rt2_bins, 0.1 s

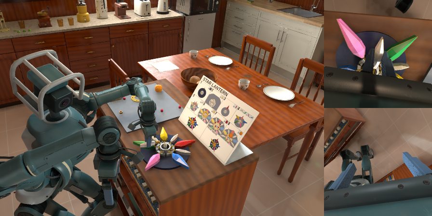R 330 -349 280, 0 0 -100, 0 -100 0, 110. L 410 73 78, 0 0 -100, -35 94 0, 17. Base. Camera 470 -877 911, 0 83 -55, 100 1 2

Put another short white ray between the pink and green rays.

0 128 128 128 128 128 128 0 129 127 128 128 128 130 255 128 128 128
